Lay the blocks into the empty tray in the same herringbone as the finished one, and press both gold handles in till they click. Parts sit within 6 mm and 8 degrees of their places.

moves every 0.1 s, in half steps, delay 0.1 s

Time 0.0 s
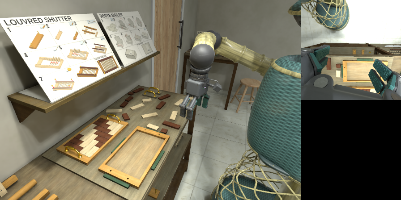C528 R547595406500600499433500426112e588543519

hold
B500500504
B500500513
B500500527
R500500497 B500500540
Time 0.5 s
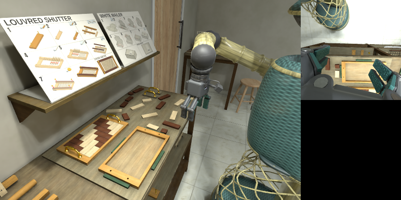C528 R548595403500600499435500424112e587543518

B500500551
R500500497 B500500561
B500500568
B500500573
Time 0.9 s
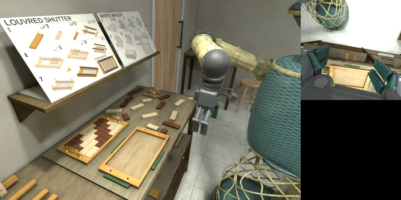C528 R553595381501600499448500415112e575543503

R501500499 B500500575
B500500575
B500500572
B500500567
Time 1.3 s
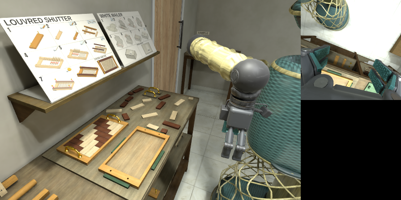C528 R567595354501600500468500405112e561543478

B500500560
B500500550
B500500539
B500500525
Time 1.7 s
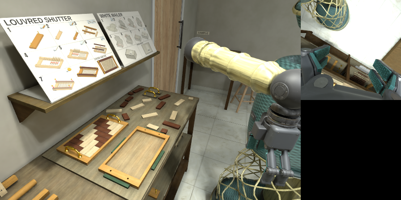C528 R581595337501600500485500401112e554543456

R498500504 B500500512
hold
hold
hold
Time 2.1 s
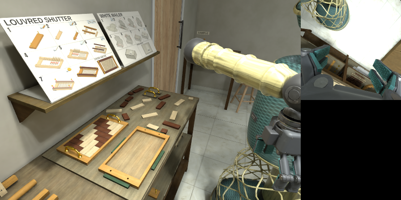C528 R584595334501600500488500401112e553543450

hold
hold
R497500503500502500500
R494500505500506500500
R490500509500510500500
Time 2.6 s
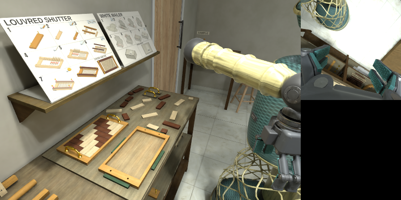C528 R584595334501600500487500401112e553543450

R484498515499514501500
R479498519499518501500e492504524
R473500524500522500500e490506528
R469500528500526500500e490504534
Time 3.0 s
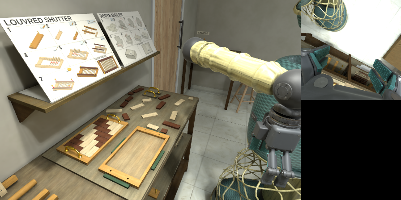C528 R580595338500600499475499403112e552543454

R466500531499532501500e491502538
R463500537499536501500e491500543
R460502542499538501500e489504548
R454502547499542501500e489504553
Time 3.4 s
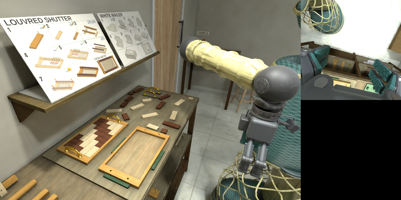C528 R572596345499600498452498412112e550544462

R452504552499546501500e490506558
R452504557499550501500e492506562
R450506561499552501500e493506566
R449506566499554501500e494506571
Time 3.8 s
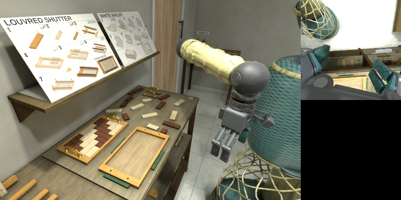C528 R562597357498600498424497435112e547545475

R452508569499558499500e495508572
R451510571499560499500e497512576
R451514577499560501500e499512576
R454514580499562501500e502514579
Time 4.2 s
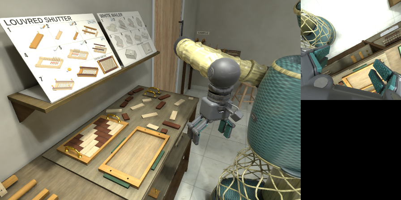C528 R551599372497600497404497473112e546547491

R455514581499564499500e505516582
R459518583499566499500e509514581
R462520583499566499500e511514580
R466520585499564499500e513516580
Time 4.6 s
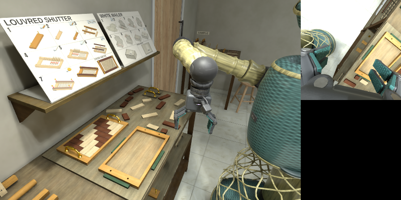C528 R541603390496600498402497522112e547550509

R469520585499564499500e516516580
R471522586499566499500e520516579
R475522585500564500500e522518577
R481524583500562500500e524520573
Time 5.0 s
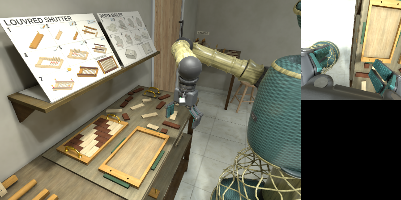C528 R535607408497600498424499565112e551554527

R482524578499562499500e525516569
R486524580499560499500e528518569
R489524577500558497500e528520566
R492524575500556497500e528520561
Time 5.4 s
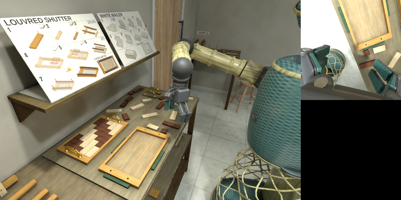C528 R531613426497600498461500592112e556558543

R495524569500552497500e528518558
R497524565501550499500e529514552
R500522562501548499500e529516549
R502520558501544499500e529516547
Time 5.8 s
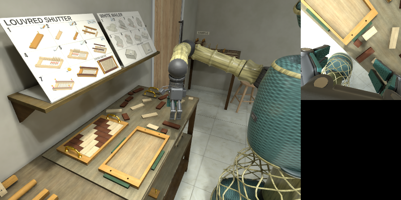C528 R530618441498600499500501600112e563562556

R503518551499540499500e528516542
R504516545499536499500e527512538
R505516541501534499500e524506532
R504514534501528499500e520510528
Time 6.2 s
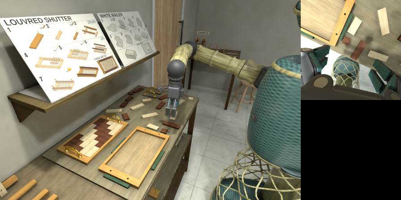C528 R531622452499600499530501595112e569566566

R503512530501524499500e517512525
R504510526501520499500
R505508520500516500500
R504506513500512500500
